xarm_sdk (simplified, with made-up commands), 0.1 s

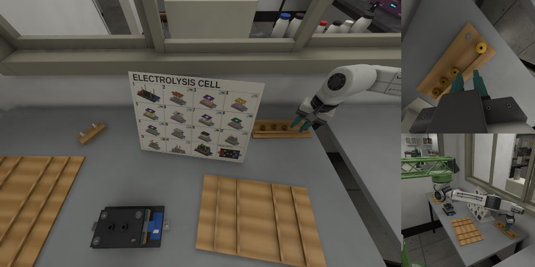R 846 -199 59, 0 0 -100, -57 -82 0, 25. Base. Camera 511 197 528, 52 2 -85, 3 -100 0
arm.set_servo_cartesian([846.1, -199.4, 58.9, -179.9, 0.3, -34.5])
arm.set_gripper_position(227)
base.move(0.0, 0.0, 0.0)

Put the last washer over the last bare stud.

arm.set_servo_cartesian([882.4, -236.3, 52.5, -180.3, 0.0, -35.5])
base.move(0.0, 0.1, 0.0)
